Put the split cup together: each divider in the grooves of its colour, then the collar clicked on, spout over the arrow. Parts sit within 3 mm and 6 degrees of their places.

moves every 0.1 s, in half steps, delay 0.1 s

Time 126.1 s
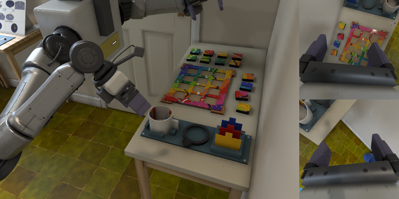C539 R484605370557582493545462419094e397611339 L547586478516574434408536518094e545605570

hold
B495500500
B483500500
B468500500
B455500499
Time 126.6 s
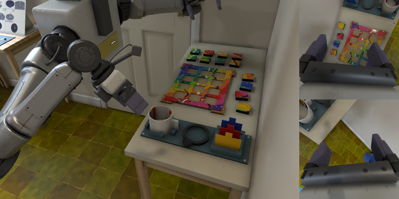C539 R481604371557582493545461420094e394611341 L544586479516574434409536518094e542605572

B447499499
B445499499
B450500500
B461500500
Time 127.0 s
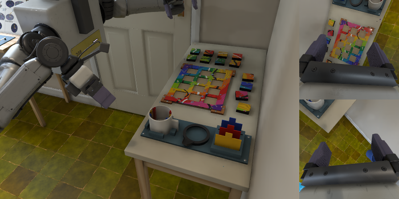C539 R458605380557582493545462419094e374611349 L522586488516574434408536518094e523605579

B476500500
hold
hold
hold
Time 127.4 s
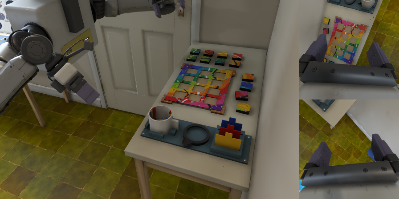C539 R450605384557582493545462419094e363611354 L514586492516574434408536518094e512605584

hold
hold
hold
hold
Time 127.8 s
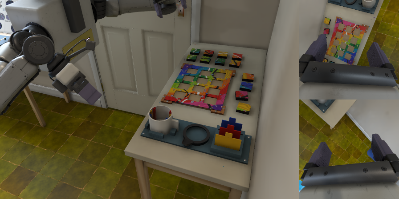C539 R451605384557582493545462419094e364611353 L514586492516574434408536518094e513605584

R526506500503506500460
R553512501507514498460
R580518505510520497460
R596522504511524496500
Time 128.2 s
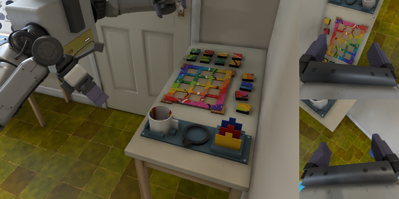C539 R456606384557582492541463416094e371614353 L514586492516574434408536518094e512605584

R602522504511526496500
R602524504511526496463
R602524504512526494500
R603524502512526494500
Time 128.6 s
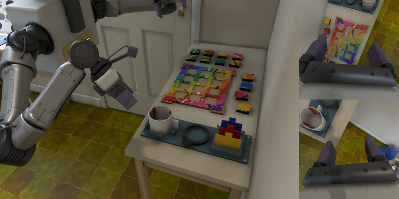C539 R480612385557581488521471407062e395623357 L515586492516574434408536518094e512605584

R604524503514526496500
R604524503514528496500
R603524502512528494500
R603526502511526496500e578514546
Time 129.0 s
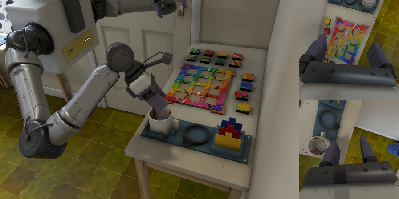C539 R500616385557581485504479402048e414627365 L515586492516574434408536518094e512605584

R603524502511526496500e577510551
R603526502512528494500
R601528501512528494500
R598536498512526494500
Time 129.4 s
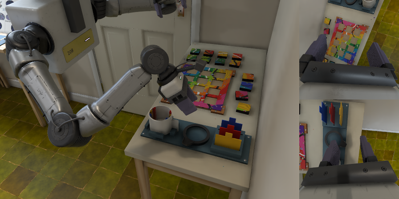C539 R525622386556581481481489402048e430629375 L515586492516574434408536518094e512605584

R591546495512524494500
R579556491511522496500
R556556488508518496500
R534548489505512497500e513496510
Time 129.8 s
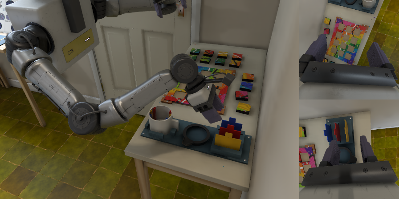C539 R543632385554581478465498406048e443628386 L515586492516574434408536518094e512605584

R515528491e501492496
R503510492
hold
hold
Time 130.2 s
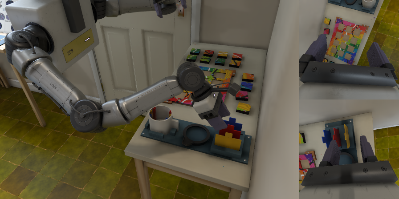C539 R546637384554581477462500408048e444627387 L515586492516574434408536518094e512605584

R506516502500500500474
R515532504
R519540505502502501500
R521540506
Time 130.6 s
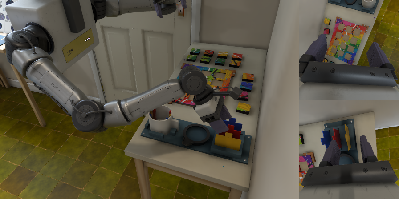C539 R548641385554581477461500408047e445628388 L515586492516574434408536518094e512605584

R520542503e510502513
R521542499e509494507
R522536492e511490509
R519528492
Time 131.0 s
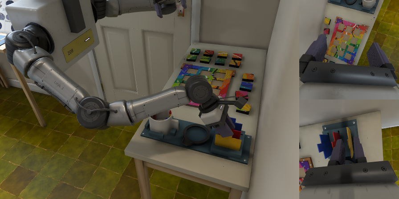C539 R553651385554581477461500408022e447628391 L515586492516574434408536518094e512605584

R512516497
hold
hold
R498500499500500500478
